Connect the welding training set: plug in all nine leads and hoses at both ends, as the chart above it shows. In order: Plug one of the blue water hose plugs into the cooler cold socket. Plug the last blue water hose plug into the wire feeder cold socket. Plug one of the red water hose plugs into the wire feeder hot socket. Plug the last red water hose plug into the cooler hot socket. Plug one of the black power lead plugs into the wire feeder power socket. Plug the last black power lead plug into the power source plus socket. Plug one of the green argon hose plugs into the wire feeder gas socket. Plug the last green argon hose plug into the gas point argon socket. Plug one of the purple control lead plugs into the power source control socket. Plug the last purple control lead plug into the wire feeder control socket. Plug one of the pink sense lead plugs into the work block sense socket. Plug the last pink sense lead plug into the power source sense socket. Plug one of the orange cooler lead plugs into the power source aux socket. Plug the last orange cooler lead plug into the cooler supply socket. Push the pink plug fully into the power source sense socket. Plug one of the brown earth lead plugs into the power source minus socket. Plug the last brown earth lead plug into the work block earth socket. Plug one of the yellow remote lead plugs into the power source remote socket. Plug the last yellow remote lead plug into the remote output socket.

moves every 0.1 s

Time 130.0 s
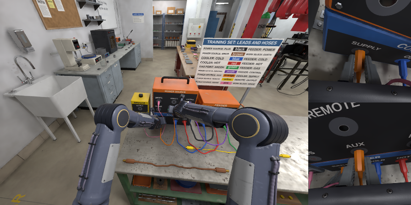C536 R532637408495570571598518490017e563559304 L512665412531567567594466491017e462571326

R500499499 L500499499501500500500
R500499497 L500499497
R500499497 L500498497500500500500
R500499497500500500500 L500498497
hold
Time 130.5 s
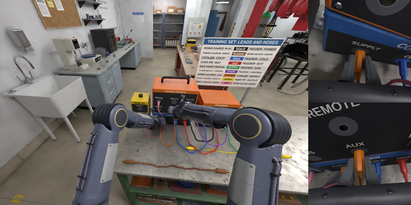C536 R532637407494570571598518490017e562558301 L512665410530567567594466491017e461570325

hold
R500499497500500500514 L500499497500500500514
hold
hold
hold
hold
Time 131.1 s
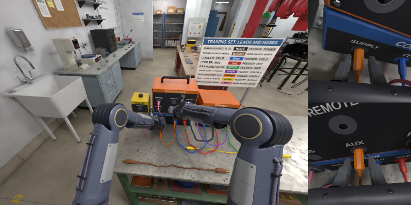C536 R532637406494570571598518491031e562557302 L512665410530567567594466491031e461570325

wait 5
R499499499
hold
R499499499
hold
hold
R500495496 L498496493
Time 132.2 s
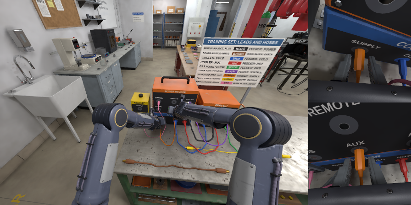C536 R531637406494570571598518490031e562557302 L512665410530567567594466492031e461570325

R501490491 L496493486
R500485482 L494490476
R500482473 L493488468
R499483463 L492489459e477484486
R497485455 L492490452e478484484
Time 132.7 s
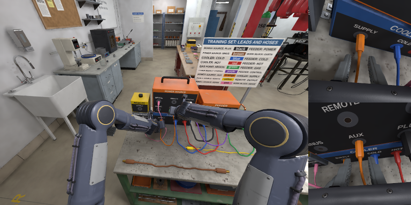C536 R531630395494570571598518491031e564551291 L509660396530567568594466492031e451564320

R496489449 L492493450e481485484
R495492445 L493495449e484487485
R495495443 L493497448e487488485
R494495444499500500500 L493497449e490488484
R493494453 L490496454500500501500e491487483
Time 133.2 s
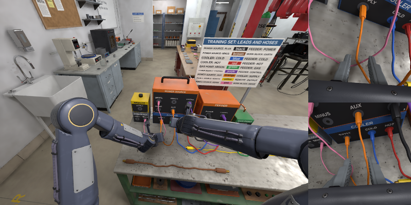C536 R529626368494570571598518491031e568543270 L505657370530567568594466491031e442556312

R491493465499500499500 L485494460500500502500e490487480
R487492486499500498500 L475491470500500504500e487485475
R484490506500500497497 L466489480500500506500e483484469
R480488527500500496500 L457487490501500508500e479484464
R479487540500500495500 L451486497501500509497e478485460
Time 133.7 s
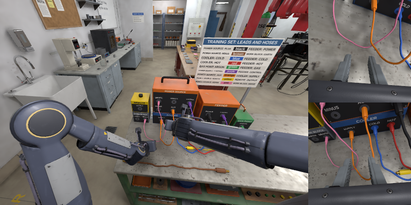C536 R522621365497571571599514490030e566542269 L490652356525569568596474491031e434548297

R478486547500500495500 L448484500501500509500e479487457
R478485548500500495500 L447483501501500509500e481489457
R478485547500500495500 L448482501501500510500
R478485547500500495497e478517539 L449482501501500510500
R481487542501500496500 L455484501501500509500
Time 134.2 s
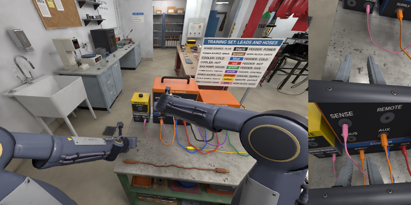C536 R512615387503572570599505490025e554548290 L466645357515571569599489490028e425543274

R485488536501500496500 L461486501501500507500
R489490525 L472490500501500505500
R493493516501500499500 L482493499501500504500
R497496507 L492496499
hold
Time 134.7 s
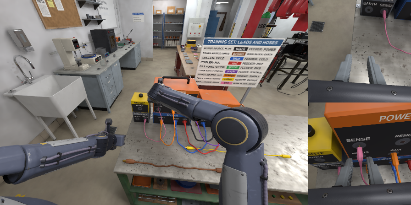C536 R505610403507571570600500490025e547554299 L450639357508570571599499490028e421543265

R501499499
hold
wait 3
R502499499
hold
hold
